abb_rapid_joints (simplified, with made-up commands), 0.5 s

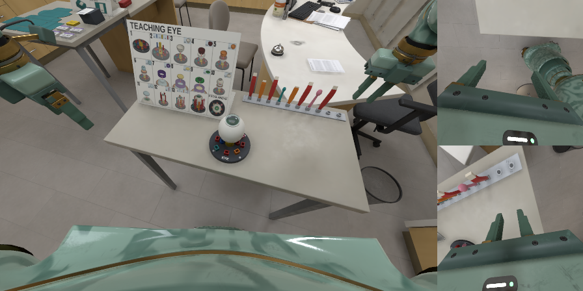R joints 91 59 -69 79 128 -128 88, 541 -436 169, 0 -1 -100, -41 -91 0, 29. L joints 131 78 -105 123 147 -123 64, 382 360 221, -1 0 -100, -42 -91 1, 96. Torso joints 279. Base. Camera 158 3 478, 52 2 -86, 4 -100 0
T_ROB_R: MoveAbsJ [91.3,59.5,-69.2,79.4,128.4,-127.9,87.9], v10, fine, tool0;
T_ROB_R: g_MoveTo 29.5;
T_ROB_L: MoveAbsJ [130.5,78.3,-105.1,123.2,146.6,-123.3,63.6], v10, fine, tool0;
T_ROB_L: g_MoveTo 96.0;
Set_torso [278.5];
Set_base [0.0,0.0,0.0];

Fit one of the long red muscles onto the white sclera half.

T_ROB_R: MoveAbsJ [91.3,59.7,-69.3,79.9,128.4,-127.8,88.2], v200, fine, tool0;
T_ROB_L: MoveAbsJ [130.6,78.5,-105.1,123.3,146.6,-123.4,63.5], v150, fine, tool0;
Set_base [17.9,-76.9,10.4];
